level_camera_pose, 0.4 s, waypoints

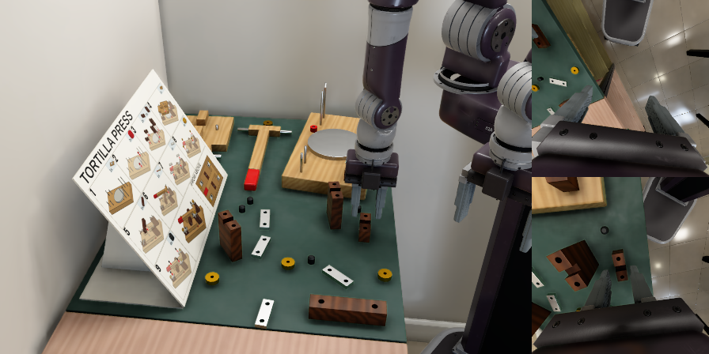R 194 680 897, 0 100 0, 98 0 -17, 35. L 343 546 675, 0 100 0, 73 0 -68, 94. Base. Camera 1602, 0 56 83, 100 1 0
R549670474500600500598500483035 L586636419500600500573500432094 B500500500

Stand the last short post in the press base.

R549680475
